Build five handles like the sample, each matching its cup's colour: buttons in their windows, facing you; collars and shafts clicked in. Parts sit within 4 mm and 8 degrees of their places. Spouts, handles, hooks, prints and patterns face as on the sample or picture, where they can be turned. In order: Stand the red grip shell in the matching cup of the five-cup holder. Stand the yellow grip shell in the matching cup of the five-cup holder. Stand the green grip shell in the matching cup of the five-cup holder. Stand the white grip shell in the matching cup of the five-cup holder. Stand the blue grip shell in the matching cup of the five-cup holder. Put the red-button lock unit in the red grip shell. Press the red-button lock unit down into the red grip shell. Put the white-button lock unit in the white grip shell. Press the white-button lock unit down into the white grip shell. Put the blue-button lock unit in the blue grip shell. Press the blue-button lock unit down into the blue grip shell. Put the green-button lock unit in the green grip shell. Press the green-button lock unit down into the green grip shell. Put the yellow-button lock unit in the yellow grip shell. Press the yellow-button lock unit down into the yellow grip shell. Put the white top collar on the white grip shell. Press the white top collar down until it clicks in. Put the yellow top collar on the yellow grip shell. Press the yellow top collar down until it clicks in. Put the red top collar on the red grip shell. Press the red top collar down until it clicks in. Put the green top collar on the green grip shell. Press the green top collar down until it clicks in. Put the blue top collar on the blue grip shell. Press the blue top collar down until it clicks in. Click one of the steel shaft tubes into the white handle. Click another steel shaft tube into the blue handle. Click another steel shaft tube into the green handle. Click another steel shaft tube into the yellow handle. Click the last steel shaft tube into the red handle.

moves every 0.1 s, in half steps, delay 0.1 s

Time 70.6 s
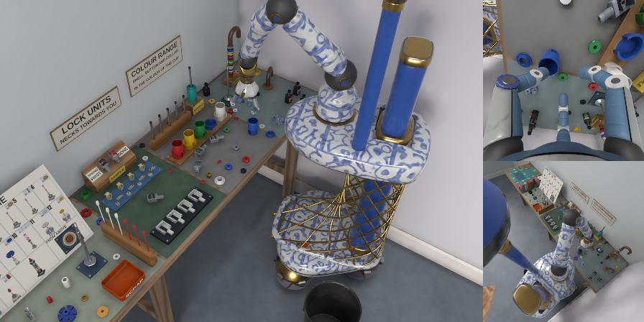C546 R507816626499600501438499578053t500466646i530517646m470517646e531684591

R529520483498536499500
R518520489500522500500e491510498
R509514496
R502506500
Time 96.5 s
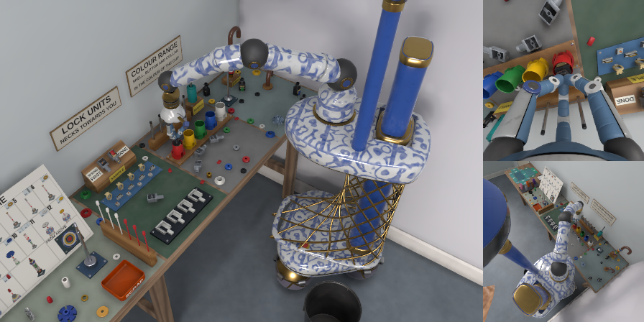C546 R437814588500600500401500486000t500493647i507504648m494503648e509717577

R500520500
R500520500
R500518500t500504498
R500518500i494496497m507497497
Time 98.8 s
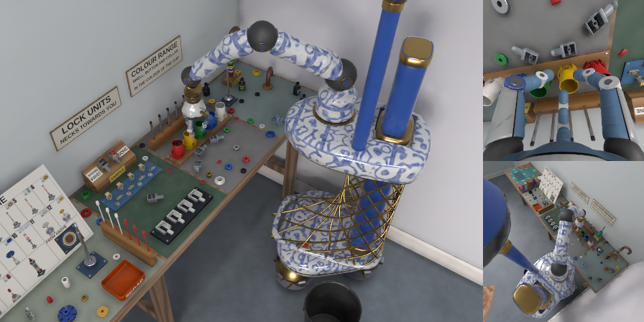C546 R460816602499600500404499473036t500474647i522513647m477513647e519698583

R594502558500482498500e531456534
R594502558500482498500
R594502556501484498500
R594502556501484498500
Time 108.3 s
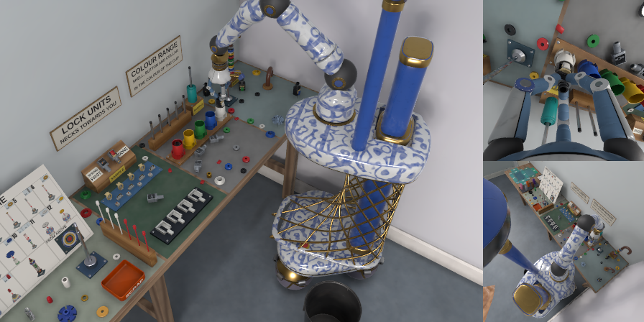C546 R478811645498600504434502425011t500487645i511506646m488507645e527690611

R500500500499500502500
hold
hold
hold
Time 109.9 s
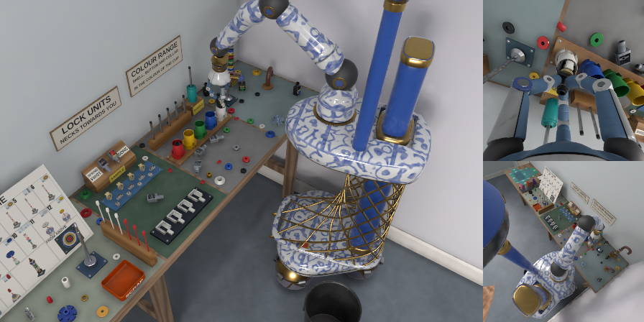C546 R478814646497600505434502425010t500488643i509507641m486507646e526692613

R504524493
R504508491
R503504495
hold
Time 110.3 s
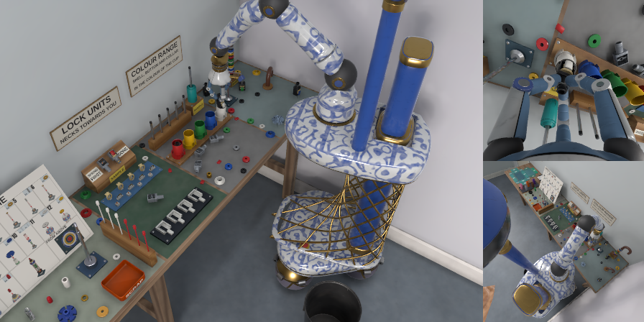C546 R478813645498600504433502425010t500487644i509507643m486507646e527691612

hold
R500508498
hold
Rt500504499i496497499m506497497
R500504498t500501500i499499500m501499500
R500502498t500499500i501500500m499500500
Rt500499500i501501500m499501500
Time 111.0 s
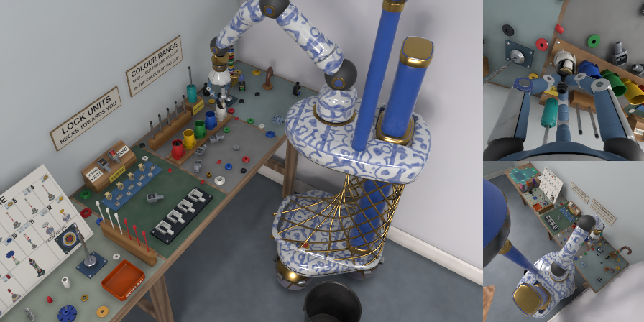C546 R478813645498600504433501426012t500486645i510507644m485507647e527691612

R500500500t500498499i502501500m499501499
Rt500498499i503502500m498502499
R500498500t500492501i509505502m493505500
Rt500491502i512506503m492506501
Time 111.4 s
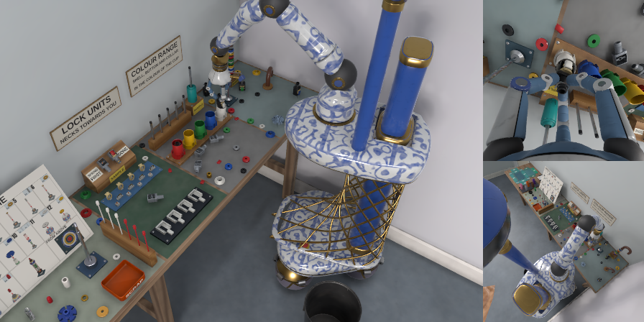C546 R478813645497600504433501426020t500482645i513509643m482509646e527691612

Ri513506504m495504501
Ri510504503
Ri503501501
R500496500t500499501i499499500
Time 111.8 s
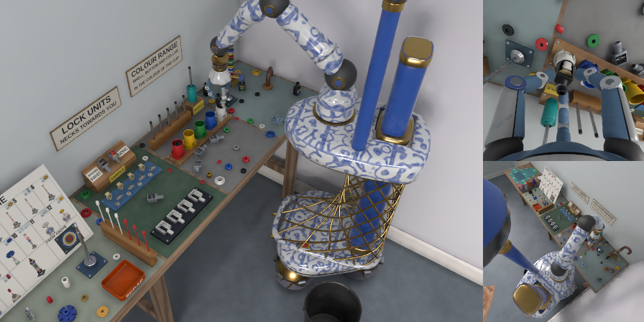C546 R478812645497600504433501426037t500475646i525514647m477513647e527691612

R500490500t500499500
R500482500
R500474500
R500472500
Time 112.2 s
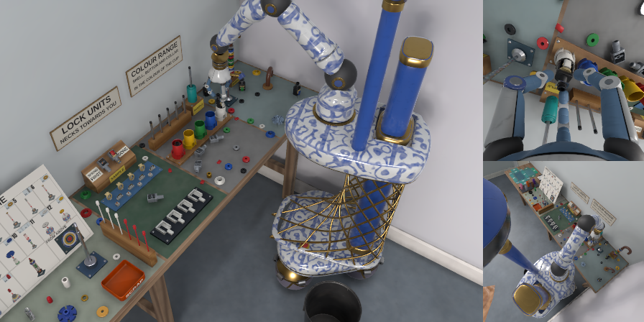C546 R478809645497600504433501425037t500474646i523513647m477513647e529689612

R498476500
R498482500
hold
hold
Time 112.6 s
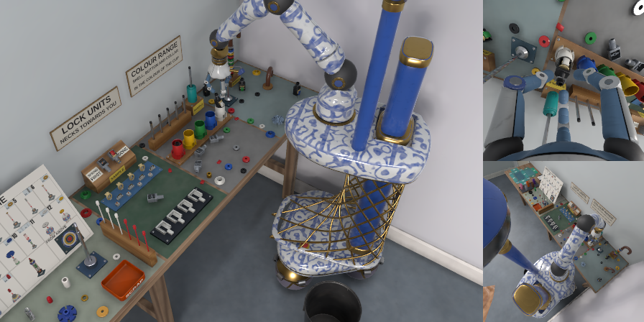C546 R478805645497600504433501425037t500474646i523513647m477513647e530687611

hold
Rt500504500i496498500m504498500
Ri495497500m504497500
Rt500504501i495497500m505497500
Rt500504501i495497500m505497500
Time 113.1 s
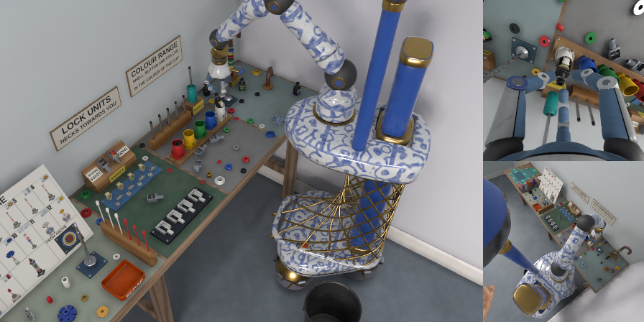C546 R478805645497600504433501426029t500477646i520511647m480511647e531687611

Rt500505500i495497500m505497500
Rt500506500i495497500m505497500
Rt500506500i495497500m505497500
Rt500506500i495497500m505497500
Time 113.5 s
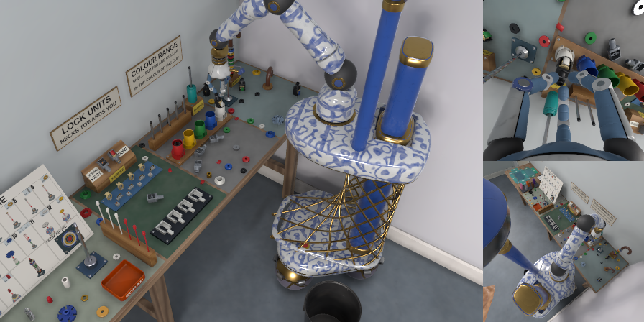C546 R478805645497600504433501426017t500483647i514508647m486508647e531687611

Rt500506500i495497500m505497500
Rt500506500i494497500m505497500
Rt500506499i494497499m505497499
Rt500506499i494497499m505497499
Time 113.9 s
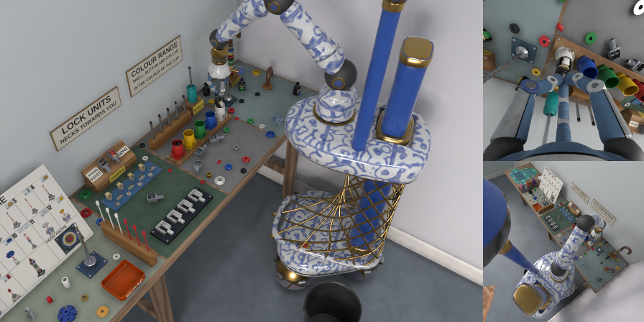C546 R478805645497600504433501426003t500491647i508505647m492505647e531687611

Rt500503498i495497497m504498497
Rt500504498i494496497m506497497
Rt500505498
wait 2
R496504501t500504498
R494508501
R496516501
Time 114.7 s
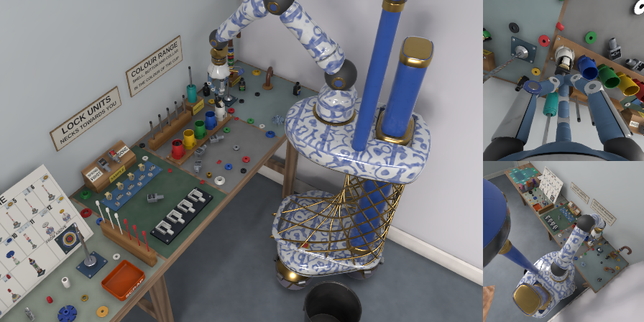C546 R478806645497600504433501426000t500493647i506504647m493504647e530688611

R500520500
R500522500
R500524500
R500524500
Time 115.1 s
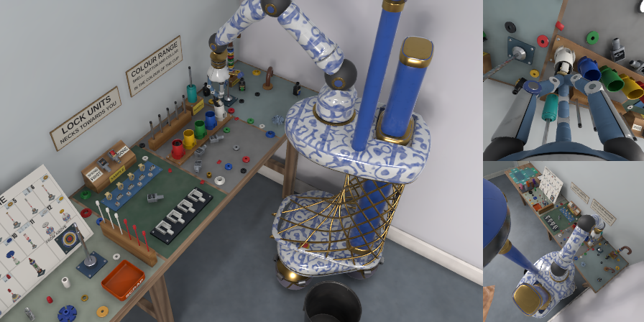C546 R477811645497600504433501426000t500493647i506504648m494504647e528691612

R500522500
R498524500m504497498
R499528502m503497498
R501538504i494497496e480522501
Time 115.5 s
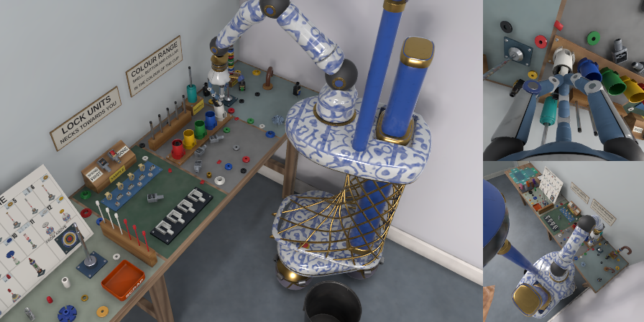C546 R477813644496600504433500425000t500492647i508503648m496504646e527691613

R499534506t500504498
R495538505
R495546505
R495554505
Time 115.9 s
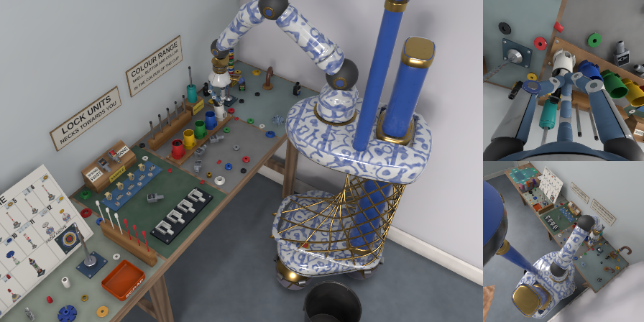C546 R478815645496600505434501425000t500495645i510503648m499507645e525692612

R495560503i491497496
R493504504500500498500
R493504504
hold
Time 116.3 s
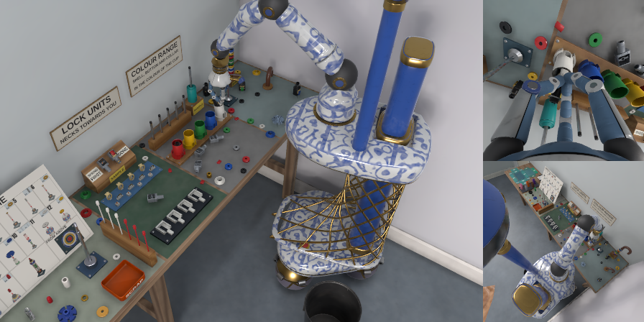C546 R477814645496600506434502425000t500494646i510503648m500507645e526692612

hold
hold
R499506502
Ri491498496
R500504502i492498496m498494499
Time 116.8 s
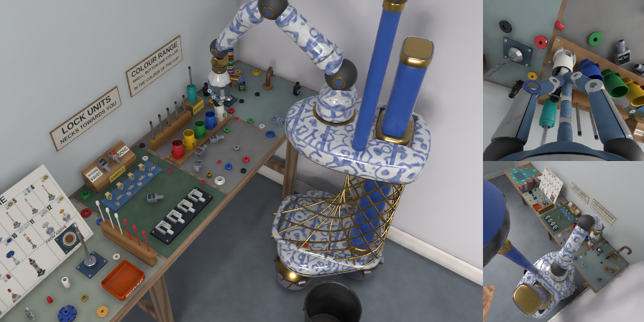C546 R477814645496600505434501425000t500494646i510502648m499507645e526692612

R500502502
R500500500
hold
R500500502i492498496
R502500500m500495499
R505498497
R507496494i491498496m501495499
R507496494
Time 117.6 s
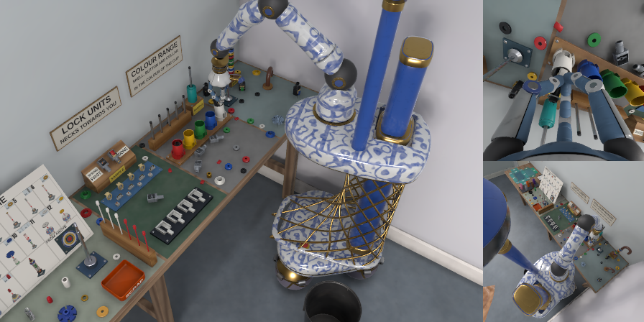C546 R478814644496600505434501425000t500493647i509502648m497506645e526691611

R507496494t500504498
R507498494
R507498494
R505498495
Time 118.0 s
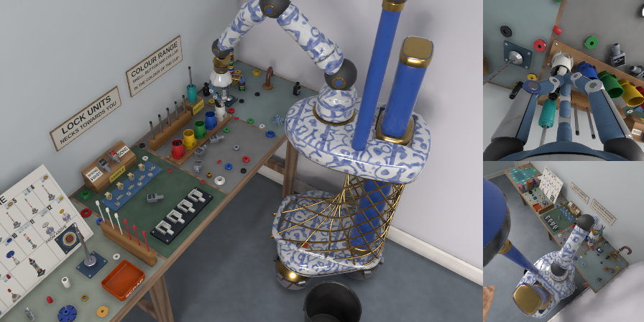C546 R480813643496600505434501425000t500493647i509503648m497506646e528690610

hold
hold
R500500500
Ri492498496
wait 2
R502490500m501495498
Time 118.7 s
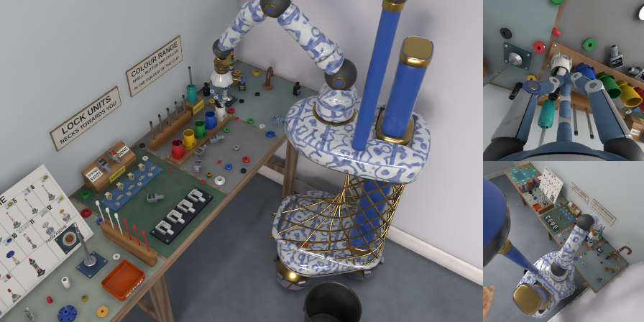C546 R480813642496600505434501425000t500493647i509503648m497506646e528689610

R502478500
R502468500i493498496
R502464500
R501468498i493498497
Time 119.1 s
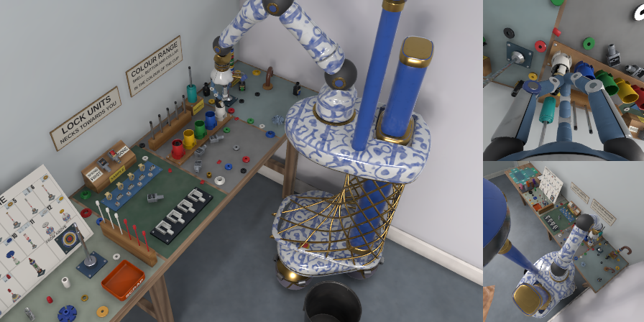C546 R480809642496600505434501425000t500493647i509503647m496506646e530687609

R501474498
R500486500
Rt500503498
R500500500
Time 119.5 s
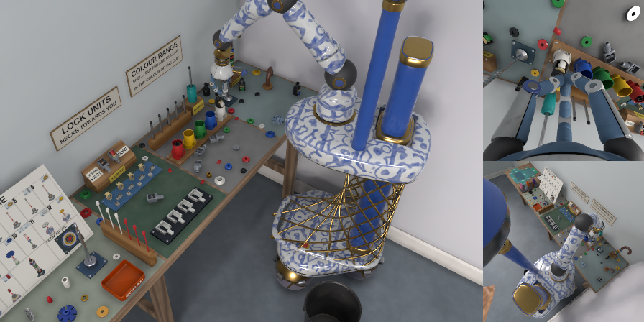C546 R481803642496600505434501425000t500493647i509503648m496506646e533684608

hold
hold
R497500503498500500500t500498500i498501498m496498500
R494500508498500499500t500488500i508507499m487504501
R489500513497500497500t500482500i514510499m481507501
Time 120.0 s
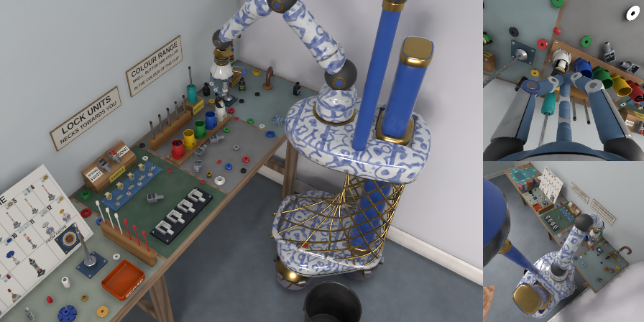C546 R480803642496600504434501425001t500491646i509503647m494505646e533684609

R487500513495500497500t500484500i514509500m484508501
R485500516495500497500
R485500516495500497500t500497500m496503500
R489500513i501501500m500501500
